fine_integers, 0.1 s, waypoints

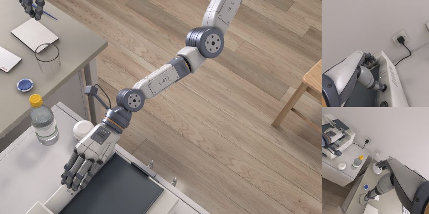R 509 -101 385, 0 0 -100, 100 0 0, 96, tips 15 -12 123, 21 106 124, 4 106 125, -13 107 122, -28 104 102. L 744 175 158, 56 3 -83, -82 -6 -56, 81, tips 13 0 125, 21 -95 126, 4 -95 126, -12 -96 122, -27 -93 108. Camera 960 503 1077, -46 -26 -85, -60 79 8
50942,-10059,38463,22205,22208,23,9600,1492,-1201,12307,2112,10562,12425,394,10631,12533,-1256,10666,12164,-2816,10434,10224,74403,17463,15794,-19432,18055,-5668,8064,1342,28,12467,2078,-9536,12561,374,-9535,12564,-1236,-9570,12192,-2696,-9276,10781

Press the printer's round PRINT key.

51088,-10040,38373,22214,22216,1,9600,1492,-1200,12307,2112,10562,12425,393,10631,12533,-1256,10666,12164,-2816,10434,10224,74397,17654,15464,-19467,18016,-5610,8750,1571,782,12368,2075,-9934,12562,376,-10083,12566,-1234,-10127,12192,-2783,-10050,10400
